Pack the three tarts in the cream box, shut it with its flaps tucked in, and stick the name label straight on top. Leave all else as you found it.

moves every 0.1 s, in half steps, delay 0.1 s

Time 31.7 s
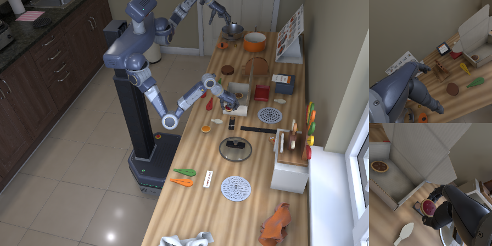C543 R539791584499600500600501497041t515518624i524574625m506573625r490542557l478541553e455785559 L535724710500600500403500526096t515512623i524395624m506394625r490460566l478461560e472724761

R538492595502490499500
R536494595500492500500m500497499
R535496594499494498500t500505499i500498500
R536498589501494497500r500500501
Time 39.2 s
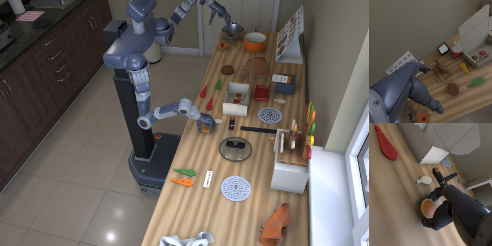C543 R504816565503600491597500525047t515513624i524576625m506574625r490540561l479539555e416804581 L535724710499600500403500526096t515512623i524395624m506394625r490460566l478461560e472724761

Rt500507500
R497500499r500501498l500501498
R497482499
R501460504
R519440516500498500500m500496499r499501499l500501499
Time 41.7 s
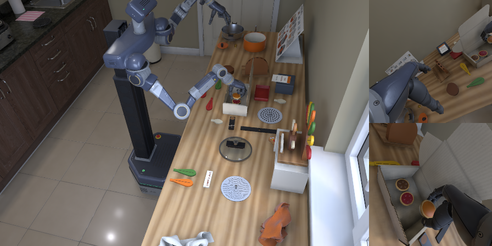C543 R553791607502600491595501532044t515514625i523572626m507572626r490541564l478539558e470776565 L535724710500600500403500526096t515512623i524395624m506394625r490460566l478461560e472724761

R501528497
R501552497l500500501
R500572496t500503500
R499578496l501500500e473528502
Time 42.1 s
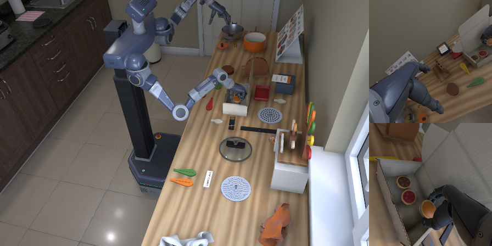C543 R553799606502600492595501532044t515513625i523572626m507572626r490540564l478539558e467779565 L535724710500600500403500526096t515512623i524395624m506394625r490460566l478461560e472724761

R497570499m499498499r500500499e475524501
R497554499e480518503
R497534499499500498500
R497516499
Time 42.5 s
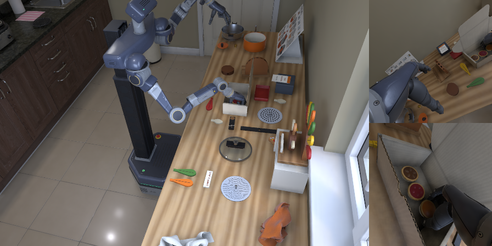C543 R553814606502600491595501532044t515513625i523572626m506571625r490540564l479539558e462784566 L535724710500600500403500526096t515512623i524395624m506394625r490460566l478461560e472724761

Rt501505500r500500499l500501499
hold
Rt501506499i500498499m500497499r500501498l500501498
Rt500504500i500498500
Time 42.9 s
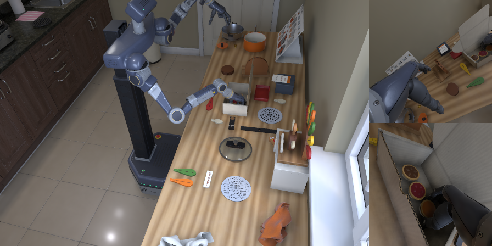C543 R553815606503600491595500532043t515514625i523572625m506572625r490541563l479540557e461785567 L535724710500600500403500526096t515512623i524395624m506394625r490460566l478461560e472724761

Rt500502500i500499500m500499500 L499508492t500492501i500511501m500508500
R497498499t500499500i500500501m500501500r500499501l500500501 L501522480t500488501i500513501m500512500
R497496499t500498500i500502500m500502500 L504542466499506498500t500492501i500507500m500512500
R497494499t500497500i500503500m500503500 L508562452499514496500t500495500i500504500m500505500
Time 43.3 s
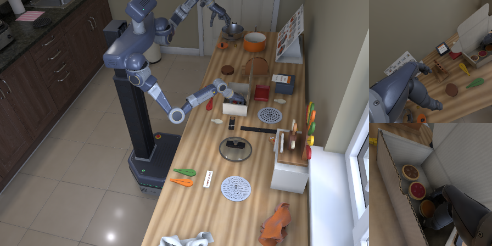C543 R553815606503600491595500532045t515513625i523573626m506572625r490541562l479540556e461785567 L536728707500600500404500527084t515503624i524406626m506403625r490460566l478461560e472725761

R497490499t500496500i500505500m500504500 L511572444496520495500t500496500e512554493
R497486499t500493500i500510500m500511500r500500501l500499501 L510576441495524493500t500486501i500507501m500504500r500499498l501499498
R497476499t500487500i500517500m500518500r500500502l500500501 L508576441495528493500t500496500i500502500m500502500r500499500l501500500
R497460499501502497500t500490500l500500501 L510576441495530491500t500501500i500499500
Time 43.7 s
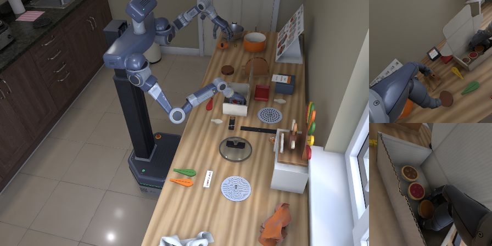C543 R553812606503600491595500532058t515507625i524580626m506580625r490540563l478540557e462785566 L538744695503600497409504542071t515495625i524410626m506408625r490460565l479461559e475737760

R496442500502504489500t500496500r500500502l500500501 L510576443495532491500r500500501l500500501
R493426503502508476500 L509576445495532491500e500566478
R489422504503512469500 L509574445495532491500e498562477
R486426508504514466500l501500501 L508574443495532491500e500562472
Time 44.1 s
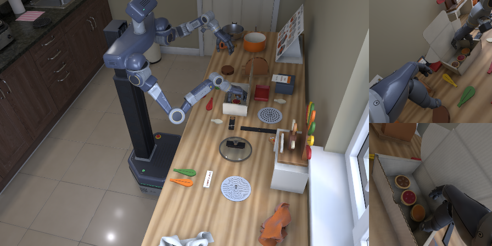C543 R553799607515599492595488527077t515501625i524592626m506592625r490540566l478540558e461785566 L542762682507599491423511563075t515498625i524408626m506408625r490460566l479461560e476753755

R486436508502514467500 L510576443495530491500e501560468
R486444509502512467500 L512578442495528493500e501556468
R488446509502512467500 L513576444495524493500e502548467
R488446509502514467500 L509576445495520493500e503542469
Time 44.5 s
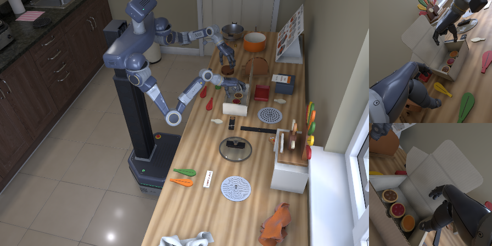C543 R551784609539592492591463517076t515501625i524592626m506592625r490540566l479540559e456789567 L545779669510598485440518578075t515498625i524408626m506408625r490460566l479461560e476766748

R490448508504514466500 L506564453496514495500e504534471
R492450507504512466500 L504544466499506498500
R495448504502512465500 L502526482
R499448503502514465500
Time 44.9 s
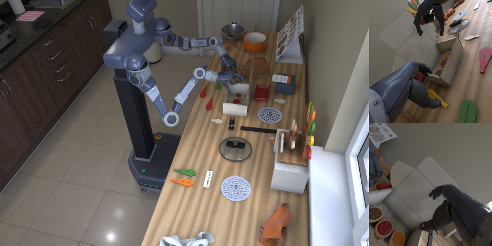C543 R551772610560579489580440507076t515501625i524592626m506592625r490540566l479540559e452793570 L547792660511598483448520583075t515498625i524408626m506408625r490460566l479461560e477774743

R503448501502514467500 L497500499
R507448497502514467500e501502508
R514448491502514467500e506498504
R521448483502512465500e508496505
